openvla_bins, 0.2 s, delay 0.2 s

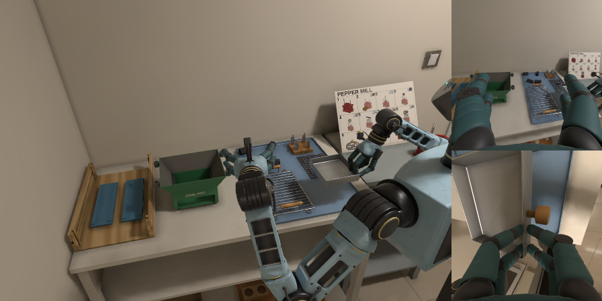R 493 78 1209, -33 83 44, 92 19 33, 0, tips 19 -7 131, 19 7 130, -19 7 130, -19 -8 131. L 65 14 888, 2 -35 93, 99 -11 -6, 112, tips 19 66 131, 19 -66 131, -19 -66 131, -19 66 131. Base. Camera 897, -6 -84 -54

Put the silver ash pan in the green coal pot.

127 122 125 128 128 128 0 128 128 128 128 128 128 128 128 128 128 128 128 127 123 124 128 128 128 255 128 128 128 128 128 128 128 128 128 128 128 128 128 128 128
